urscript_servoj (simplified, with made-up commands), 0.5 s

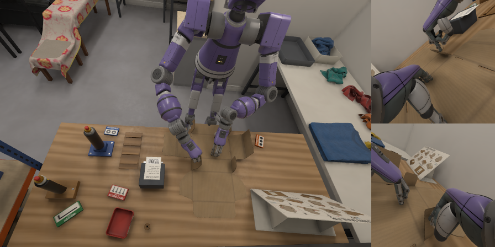R joints 57 28 -53 68 79 -35 -32, 568 -74 53, 9 25 -96, 70 67 24, 0, tips 21 44 80, 17 46 124, 6 43 75, -10 40 66. L joints 43 24 -60 96 4 -65 55, 462 36 14, 3 0 -100, -99 14 -3, 96, tips 15 12 122, 21 -105 125, 4 -107 125, -12 -107 122. Torso joints 497. Base. Camera 922 -210 937, -54 5 -84, -9 99 12
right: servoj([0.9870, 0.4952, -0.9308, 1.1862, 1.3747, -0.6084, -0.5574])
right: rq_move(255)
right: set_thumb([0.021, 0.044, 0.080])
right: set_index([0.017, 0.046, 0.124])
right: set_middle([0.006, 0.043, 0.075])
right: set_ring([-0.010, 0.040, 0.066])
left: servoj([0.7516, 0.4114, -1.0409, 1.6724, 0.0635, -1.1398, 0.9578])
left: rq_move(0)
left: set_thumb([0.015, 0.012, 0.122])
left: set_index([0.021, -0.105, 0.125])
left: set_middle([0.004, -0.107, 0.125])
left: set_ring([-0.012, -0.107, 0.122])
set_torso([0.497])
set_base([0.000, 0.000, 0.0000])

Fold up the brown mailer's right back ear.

right: servoj([1.0485, 0.3621, -0.9920, 1.0176, 1.2942, -0.6542, -0.5087])
right: set_thumb([0.021, 0.045, 0.081])
right: set_index([0.016, 0.053, 0.126])
left: servoj([0.7544, 0.3960, -1.0482, 1.6157, 0.0976, -1.1195, 0.9443])
left: rq_move(20)
left: set_thumb([0.020, 0.008, 0.123])
left: set_index([0.022, -0.106, 0.124])
left: set_middle([0.006, -0.104, 0.128])
left: set_ring([-0.012, -0.106, 0.122])
set_torso([0.496])
set_base([0.000, 0.000, -0.0005])
